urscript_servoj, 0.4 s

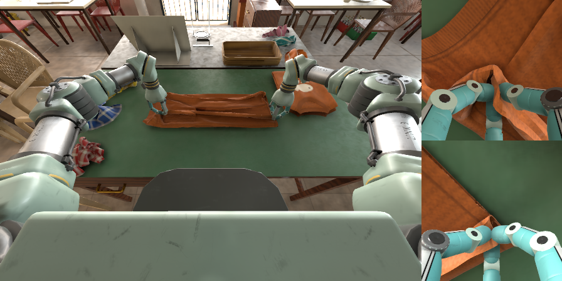R joints 85 36 -105 59 -110 98 -33, 573 -327 825, -17 0 -98, -89 -43 16, 1, tips 0 -9 143, 7 4 143, -7 4 143. L joints 78 29 -87 60 -128 106 -14, 599 249 831, -10 0 -99, 97 -20 -10, 3, tips 0 15 143, 7 1 142, -7 -1 142. Torso joints 352. Base. Head 0 58. Camera 96 0 1372, 53 0 -85, 0 -100 0
servoj([1.4817, 0.6200, -1.8257, 1.0317, -1.9272, 1.7119, -0.5722]) # right
rq_move(253) # right
set_thumb([0.000, -0.009, 0.143]) # right
set_index([0.007, 0.004, 0.143]) # right
set_middle([-0.007, 0.004, 0.143]) # right
servoj([1.3652, 0.5079, -1.5193, 1.0551, -2.2374, 1.8431, -0.2397]) # left
rq_move(250) # left
set_thumb([0.000, 0.015, 0.143]) # left
set_index([0.007, 0.001, 0.142]) # left
set_middle([-0.007, -0.001, 0.142]) # left
set_torso([0.352])
set_base([0.000, 0.000, 0.0000])
set_head([-0.0005, 1.0124])

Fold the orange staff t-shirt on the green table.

rq_move(233) # right
set_thumb([0.000, -0.018, 0.146]) # right
set_index([0.015, 0.008, 0.146]) # right
set_middle([-0.015, 0.009, 0.145]) # right
servoj([1.3660, 0.5061, -1.5197, 1.0508, -2.2369, 1.8435, -0.2419]) # left
rq_move(255) # left
set_thumb([0.000, 0.008, 0.140]) # left
set_index([-0.004, 0.003, 0.136]) # left
set_middle([0.004, 0.003, 0.136]) # left
set_head([-0.0033, 1.0099])
